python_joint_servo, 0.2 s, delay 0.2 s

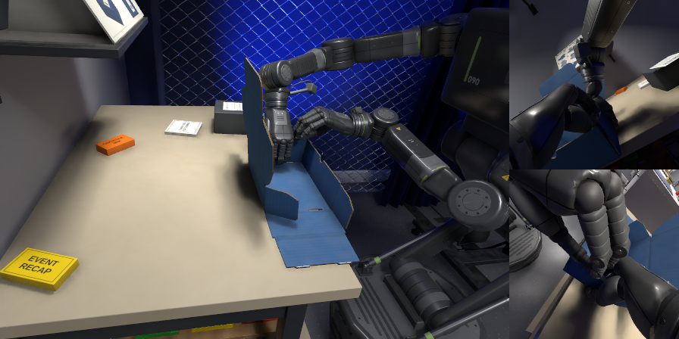R joints 75 27 -80 68 97 -69 -57, 540 -110 817, 1 -17 -99, -3 99 -17, 6, tips 16 37 123, 21 58 123, 4 57 124, -12 57 121, -27 59 109. L joints 35 2 -72 98 -50 -74 75, 490 -110 884, 76 -8 -65, -65 5 -76, 0, tips 16 -49 120, 21 -59 126, 4 -58 126, -13 -58 122, -27 -60 109. Torso joints 269. Base. Camera 780 648 1234, -19 -84 -50, -98 18 8
right.servo_j([1.311, 0.475, -1.391, 1.179, 1.691, -1.206, -1.000])
right.gripper.move(0.006)
right.move_thumb(0.016, 0.037, 0.123)
right.move_index(0.021, 0.058, 0.123)
right.move_middle(0.004, 0.057, 0.124)
right.move_ring(-0.012, 0.057, 0.121)
right.move_little(-0.027, 0.059, 0.109)
left.servo_j([0.614, 0.031, -1.254, 1.705, -0.873, -1.288, 1.304])
left.gripper.move(0.000)
left.move_thumb(0.016, -0.049, 0.120)
left.move_index(0.021, -0.059, 0.126)
left.move_middle(0.004, -0.058, 0.126)
left.move_ring(-0.013, -0.058, 0.122)
left.move_little(-0.027, -0.060, 0.109)
torso.move(0.269)
base.move(0.000, 0.000, 0.000)

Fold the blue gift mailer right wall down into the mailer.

right.servo_j([1.311, 0.475, -1.390, 1.178, 1.691, -1.207, -1.001])
right.gripper.move(0.000)
right.move_thumb(0.017, 0.048, 0.120)
right.move_index(0.021, 0.058, 0.124)
right.move_middle(0.004, 0.055, 0.123)
right.move_little(-0.028, 0.060, 0.109)
left.servo_j([0.608, 0.036, -1.259, 1.673, -0.866, -1.278, 1.320])
left.gripper.move(0.041)
left.move_thumb(0.016, -0.002, 0.126)
left.move_index(0.021, -0.058, 0.125)
